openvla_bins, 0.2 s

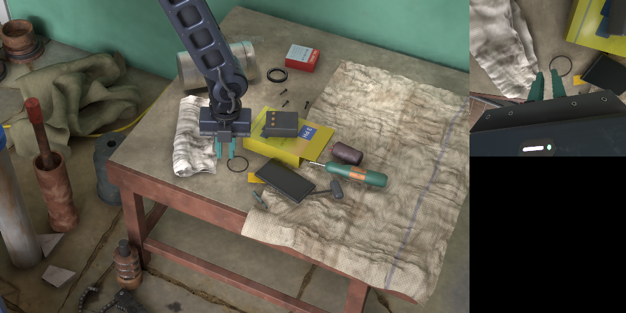R -21 -10 1646, -1 68 74, 100 3 -2, 16. Camera 1246, 0 -68 -74

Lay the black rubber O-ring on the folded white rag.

130 131 131 128 128 128 37
